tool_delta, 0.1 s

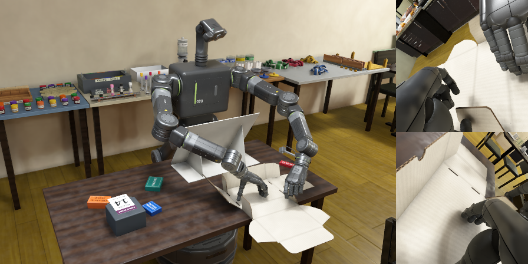R 251 870 1321, 5 100 -5, 92 -2 39, 96, tips 16 -11 123, 21 100 126, 4 99 124, -12 102 122, -28 101 104. L 407 840 1268, 0 99 -15, 58 12 81, 27, tips 16 -17 106, 16 -76 108, 7 -44 74, -10 -40 66, -22 -39 60. Base. Camera 885, 1 40 92, 100 -3 0

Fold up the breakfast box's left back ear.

R505496519503501499485t500505501i500500500m500501501r500500500l500500500 L508478523500502493499t500500500i499500500m500500501r500499501l500500500 B500500500
